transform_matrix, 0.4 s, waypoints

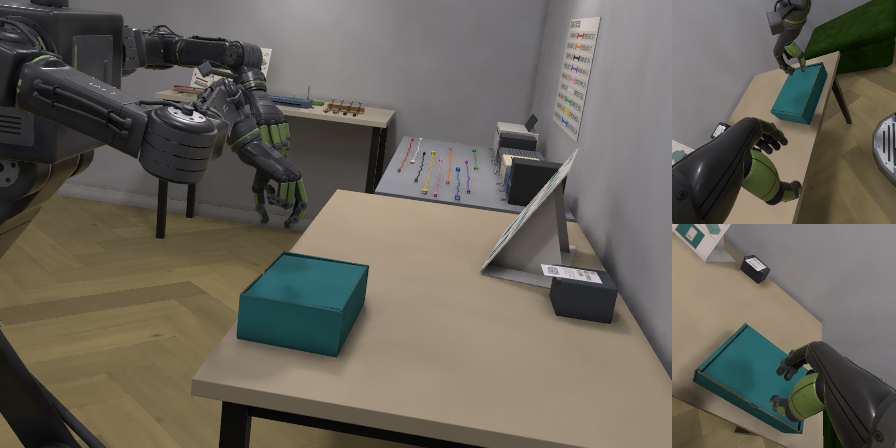R 437 19 939, 5 -1 -100, 100 -7 5, 29, tips 15 25 125, 24 69 126, 6 69 125, -10 40 66, -22 39 60. L 333 299 987, 0 1 -100, -70 71 0, 57, tips 15 -11 124, 21 -83 125, 4 -83 125, -12 -83 122, -28 -85 109. Base. Camera 658 -1290 1293, -9 96 -26, 99 12 11
right matrix: 0.072 0.996 0.046 0.437 0.997 -0.072 -0.008 0.019 -0.004 0.046 -0.999 0.939; gripper: 0.029; thumb: 0.015 0.025 0.125; index: 0.024 0.069 0.126; middle: 0.006 0.069 0.125; ring: -0.010 0.040 0.066; little: -0.022 0.039 0.060
left matrix: -0.713 -0.701 0.002 0.333 -0.701 0.713 0.008 0.299 -0.007 0.004 -1.000 0.987; gripper: 0.057; thumb: 0.015 -0.011 0.124; index: 0.021 -0.083 0.125; middle: 0.004 -0.083 0.125; ring: -0.012 -0.083 0.122; little: -0.028 -0.085 0.109
base: 0.000 0.000 0.000

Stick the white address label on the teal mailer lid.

right matrix: 0.072 0.996 0.048 0.435 0.997 -0.071 -0.007 0.019 -0.003 0.049 -0.999 0.940; index: 0.024 0.069 0.125; little: -0.021 0.039 0.060
left matrix: -0.713 -0.701 0.004 0.331 -0.701 0.713 0.008 0.299 -0.009 0.003 -1.000 0.987; thumb: 0.015 -0.011 0.125
base: 0.038 0.007 0.085
